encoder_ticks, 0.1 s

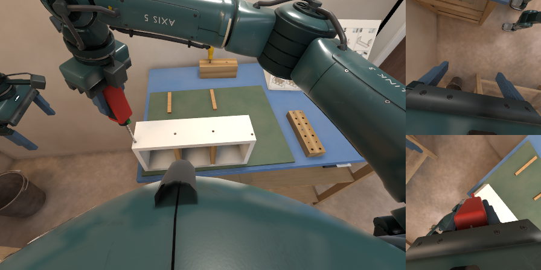R joints 90 -8 -79 77 -97 90 -155, 419 162 1117, 10 18 -98, 86 -50 0, 42. L joints 84 70 -89 95 -92 84 -66, 455 401 1010, 1 -1 -100, -100 2 -1, 110. Torso joints 484. Base. Head -6 54. Camera 100 -9 1402, 59 -6 -81, -10 -99 0
3075,1955,1150,2923,944,3075,280,42,2999,2841,1031,3123,999,3004,1297,110,484,0,0,2048,1981,2662

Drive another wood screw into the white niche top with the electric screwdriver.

3059,1955,1137,2920,934,3062,295,32,2999,2838,1031,3117,1001,3005,1293,110,483,0,0,2048,1982,2662
